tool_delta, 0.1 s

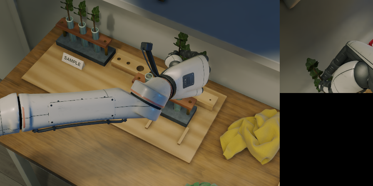R 113 893 777, -11 54 84, 99 1 13, 0, tips 21 54 177, 23 76 179, 9 63 91, -14 60 82, -31 59 74. Camera 1194, 0 81 58, 100 0 0

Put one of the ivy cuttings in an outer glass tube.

R511457518502499500500t501506498i501493498m500500500r499500500l501500500
